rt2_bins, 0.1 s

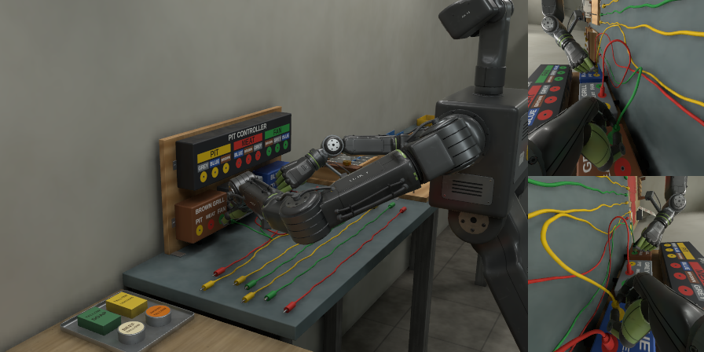R 642 -138 61, 70 3 -72, -3 100 1, 3, tips 17 34 106, 18 58 108, 6 45 63, -10 43 56, -22 42 51. L 647 133 60, 72 -1 -70, 2 100 0, 3, tips 18 -34 106, 18 -59 108, 6 -45 63, -10 -43 56, -22 -42 51. Base. Camera -275 1438 653, 50 -82 -28, -85 -52 0

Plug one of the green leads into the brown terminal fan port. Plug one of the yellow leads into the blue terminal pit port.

0 129 128 128 128 128 128 255 129 132 126 130 125 126 128 128 129 128 128 128 128 128 128 129 128 128 128 128 128 255 129 122 123 130 133 123 128 128 128 128 128 128 128 128 128 128 128 128
